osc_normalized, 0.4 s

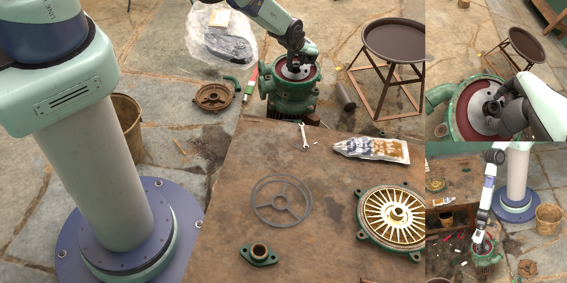R 716 75 317, -5 11 -99, 100 1 -5, 20, tips 14 22 124, 15 72 126, 6 44 70, -9 39 63, -21 39 58. Camera -54 -648 1187, 32 55 -77, 82 -57 -6

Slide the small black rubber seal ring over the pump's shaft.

[-0.005, 0.002, 0.061, 0.000, 0.000, 0.000, 0.57, 0.000, 0.000, 0.000, 0.000, 0.000, 0.000, 0.000, -0.002, 0.014, -0.003, 0.006, 0.010, -0.003, -0.002, 0.010]
